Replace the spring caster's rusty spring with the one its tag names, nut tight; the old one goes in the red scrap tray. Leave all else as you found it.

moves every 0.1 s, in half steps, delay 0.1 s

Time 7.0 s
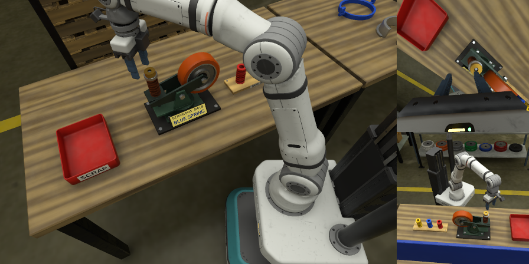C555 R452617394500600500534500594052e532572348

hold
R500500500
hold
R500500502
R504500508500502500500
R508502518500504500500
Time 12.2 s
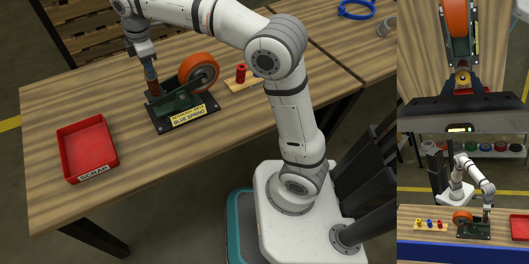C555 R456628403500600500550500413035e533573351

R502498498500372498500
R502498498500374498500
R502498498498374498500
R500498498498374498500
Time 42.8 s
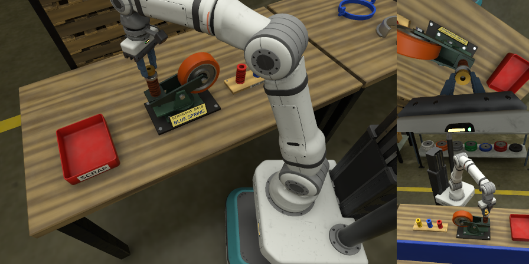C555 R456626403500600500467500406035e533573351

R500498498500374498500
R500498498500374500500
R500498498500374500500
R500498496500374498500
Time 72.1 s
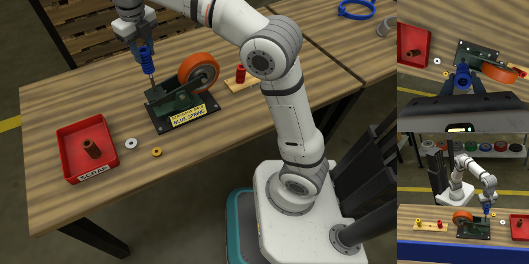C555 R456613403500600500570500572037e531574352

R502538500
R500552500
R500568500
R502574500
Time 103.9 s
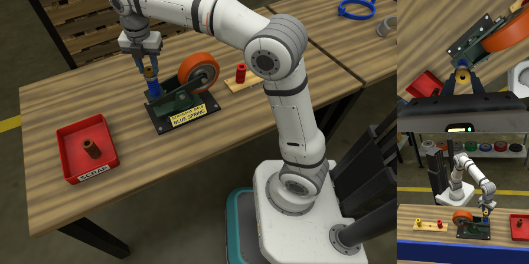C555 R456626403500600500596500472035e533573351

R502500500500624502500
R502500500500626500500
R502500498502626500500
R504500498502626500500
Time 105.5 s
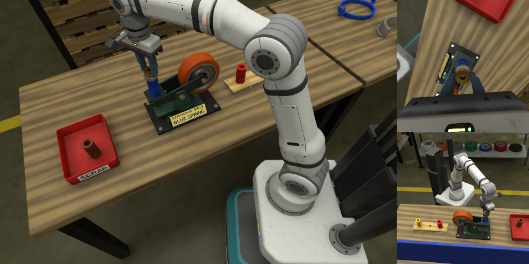C555 R456627404501600500425500566035e533573351

R498500496500624502500
R498500496502620502500
R498500496502614502500
R498500498502586502500
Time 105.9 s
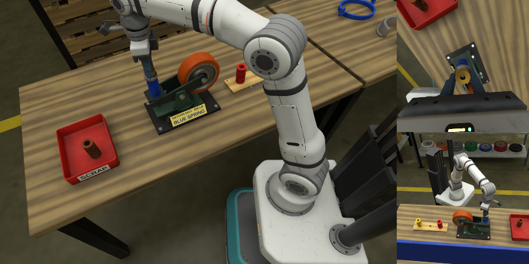C555 R456627403501600500503500600035e533573351

R498500498502542502500
hold
hold
R498500498500500500510
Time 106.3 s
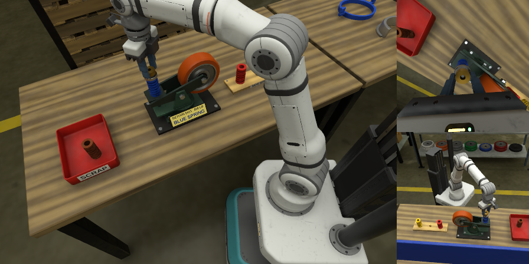C555 R456627403500600500541500591035e533573351

R498500498500500500509
hold
hold
R500498500500492500500
R500498500500458500500
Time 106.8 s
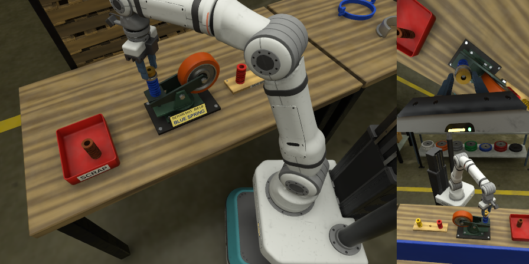C555 R456627403500600500541500591044e533573351

R500500500500418500500
R500500500500392500500
R500500500500380500500
R500500500500376498500
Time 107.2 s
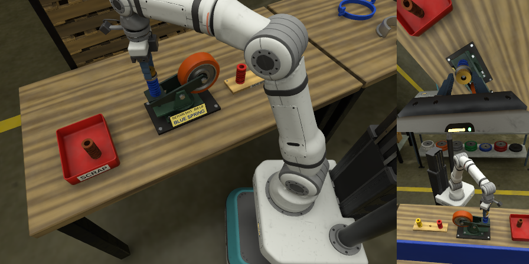C555 R456627403500600500482500598044e533573351

R500500500500376498500
R500498500498376500500
R502498500498374500500
R502500500500374500500
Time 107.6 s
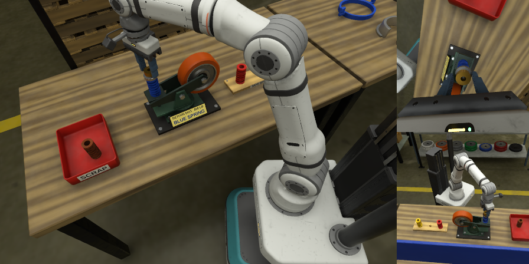C555 R456627403500600500412500548044e533573351

R500500500500376500500
R500500500500376498500
R500500500500374498500
R500500500500374500500
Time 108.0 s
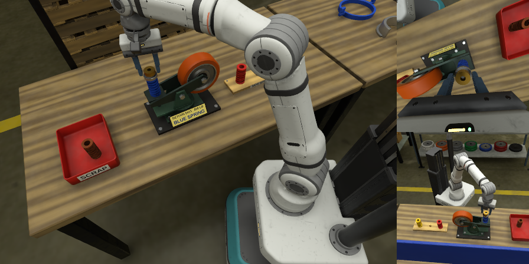C555 R456627403500600500404500472044e533573351

R500500500498376500500
R500500500500376498500
R500500500500374498500
R500498500500374500500
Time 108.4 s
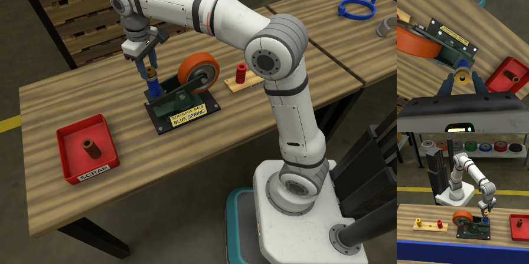C555 R456627403500600500462500407044e533573351

R500498502498376500500
R500500500500376500500
R500500500500374500500
R500500498500374500500
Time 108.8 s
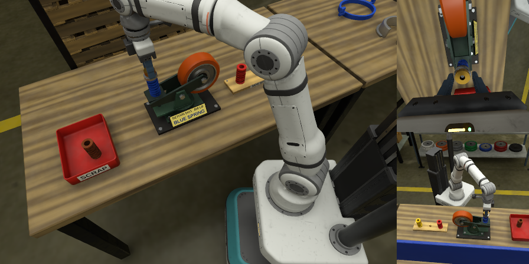C555 R456627403500600500549500413044e533573351

R500500500500376498500
R500500500500384498500
R500498500500398500482
R500500500500436500500
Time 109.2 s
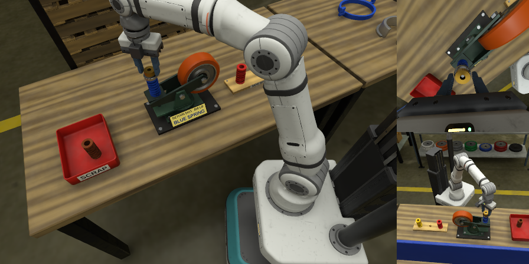C555 R456627403500600500598500482044e533573351

hold
hold
R500500500
hold
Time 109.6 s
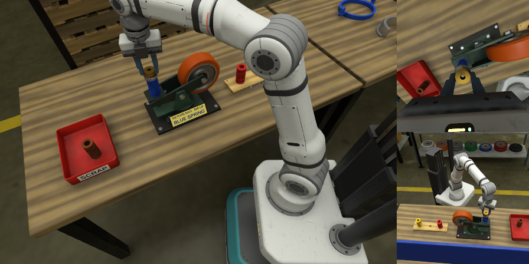C555 R456627403500600500599500510035e533573351

R500500500500506500500
R500500500500542500500
R500500500500582500500
R500500500500608502500
R500500500500618502500
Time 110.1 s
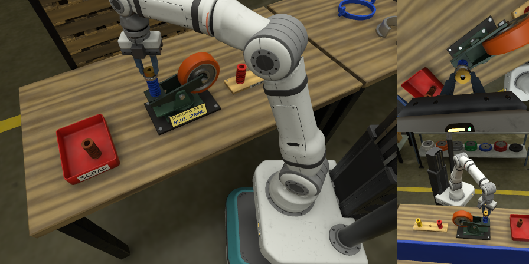C555 R456627403500600500598500481035e533573351

R502500500502624500500
R502500500502626500500
R502500500502626502500
R504500498500626502500
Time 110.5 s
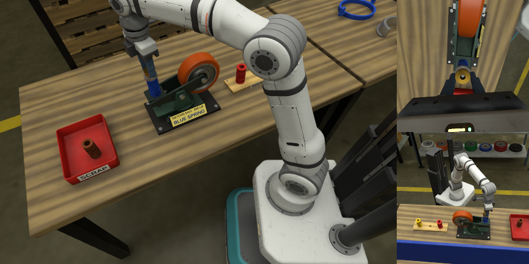C555 R455627403500600500549500413035e532573351

R504500498500624500500
R504500498500624500500
R504500496500626500500
R504500496500626500500
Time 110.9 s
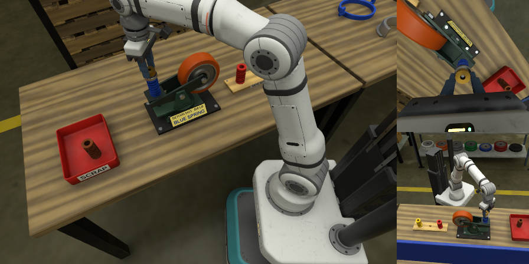C555 R455627404499600500463500407035e533573351

R504500496500624500500
R502500494500624500500
R502500494500626500500
R502500494498626500500
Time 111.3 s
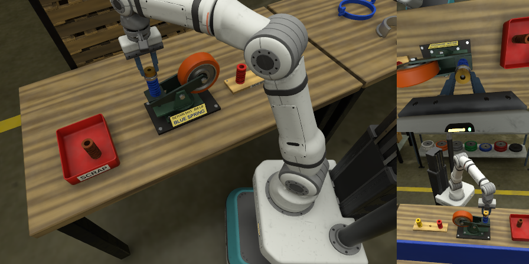C555 R456627404500600501404500471035e533573351

R500500494498626500500
R500500494500624502500
R500500494500624502500
R498500494500624502500
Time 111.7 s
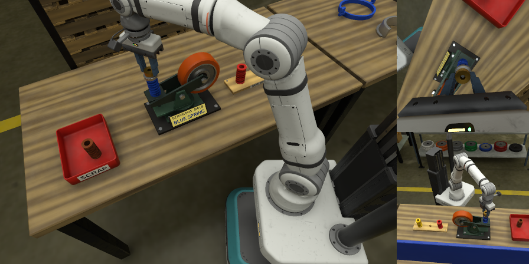C555 R456627404500600500418500557035e533573351

R498500494500626502500
R498500496500624502500
R498500496502616502500
R498500496502602502500
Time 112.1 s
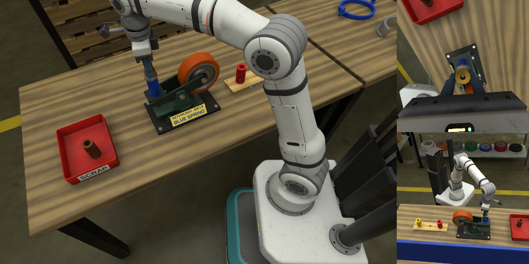C555 R456627403501600500493500600035e533573351

R498500498502564502500
hold
R498500498500504500500
hold
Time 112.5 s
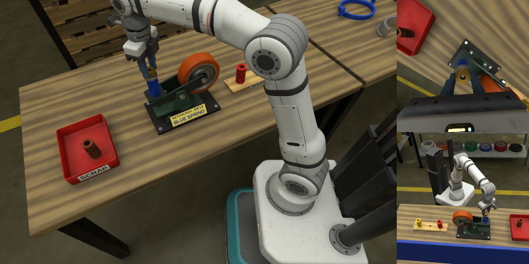C555 R456627403500600500541500591035e533573351

hold
R498500498500498500510
R498500498500498500509
hold
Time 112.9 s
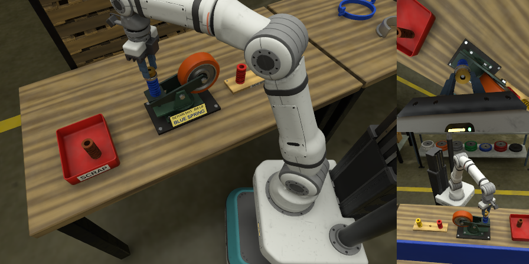C555 R456627403500600500541500591036e533573351

hold
R500498500500494500500
R500498500500460500500
R500500500500420500500
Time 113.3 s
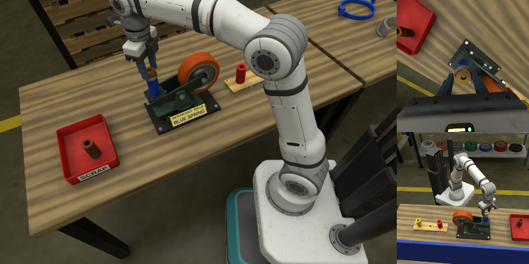C555 R456627403500600500537500593044e533573351

R500500500500392500500
R500500500500380500500
R500500500500376500500
R500500500500374498500
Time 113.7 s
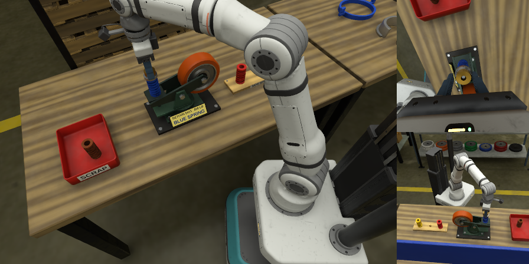C555 R456627403500600500461500592044e533573351

R500498500500374498500
R500500500498374498500
R502500500498376500500
R500500500498376500500
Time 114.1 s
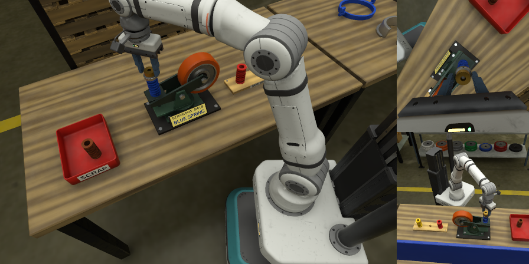C555 R456627403500600500404500527044e533573351

R500498500500374500500
R500500500500374500500
R500500500500376500500
R502500500500376498500
